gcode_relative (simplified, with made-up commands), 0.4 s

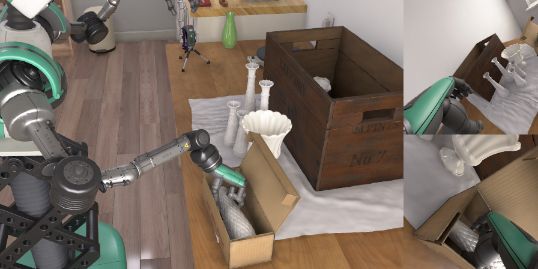R 536 -351 36, -10 -33 -94, 99 2 -12, 26, tips 14 18 124, 15 74 125, 6 45 63, -10 43 56, -22 42 51. L 537 276 381, 28 -8 -96, -78 56 -27, 63, tips 15 -8 124, 21 -85 126, 4 -86 125, -12 -86 122, -28 -88 109. Camera 274 -1199 858, 18 81 -55, 98 -22 0

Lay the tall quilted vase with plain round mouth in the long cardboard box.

T1 G91 G1 X0.0 Y0.0 Z0.0 A0.0 B0.0 C0.0 S30.5
T1 M100 (thumb) -0.2 -8.3 1.1
T1 M100 (index) -0.2 10.0 1.2
T2 G91 G1 X0.0 Y0.0 Z0.0 A0.0 B0.0 C0.0 S62.8
